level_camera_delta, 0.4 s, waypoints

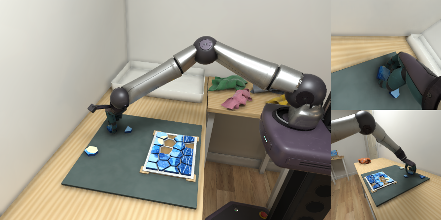R -203 627 842, -1 100 2, -43 -2 90, 26, tips 15 18 124, 15 74 125, 6 43 73, -9 40 65, -21 39 58. Base. Camera 659, 3 53 85, 100 -5 0

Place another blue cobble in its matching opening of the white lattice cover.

R545465476497514499485t500507499i500496499m500500496r499501496l500501497 B500500500
